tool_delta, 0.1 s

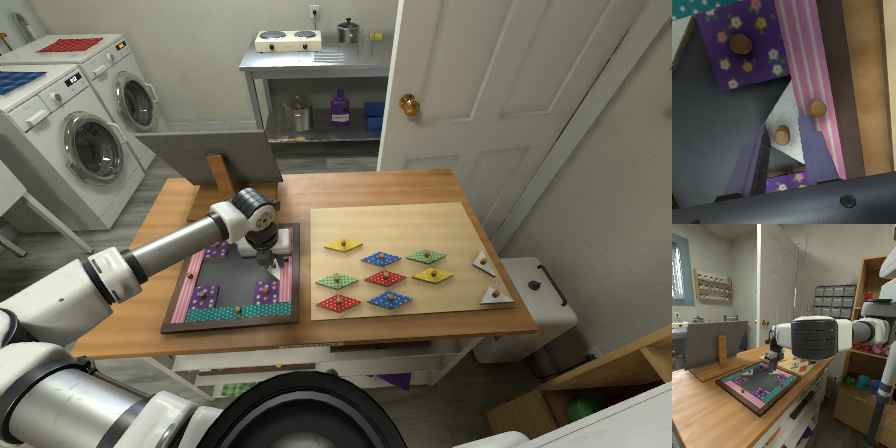R -158 590 404, -1 99 14, 100 0 8, 26. Base. Camera 1440, 0 74 68, 100 0 0

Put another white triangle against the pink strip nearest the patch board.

R500500498500500500503 B500500500
